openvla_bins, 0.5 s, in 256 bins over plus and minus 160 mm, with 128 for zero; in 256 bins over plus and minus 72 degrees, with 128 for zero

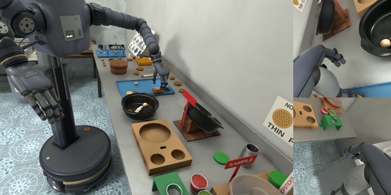R -295 33 521, -8 86 51, 88 30 -37, 96, tips 15 -12 123, 21 106 124, 4 106 125, -13 107 122, -28 104 102. L 74 -77 1096, -8 85 52, -57 -46 67, 63, tips 15 -4 125, 24 -81 125, 6 -83 125, -10 -40 66, -22 -39 59. Base. Camera 582, 8 -86 -51

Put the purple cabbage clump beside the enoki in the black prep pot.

128 128 128 128 128 128 255 128 128 128 128 128 128 128 128 128 128 128 128 128 128 128 169 115 192 125 153 142 133 128 121 128 128 130 128 128 131 128 128 128 128 128 128 128 128 128 128
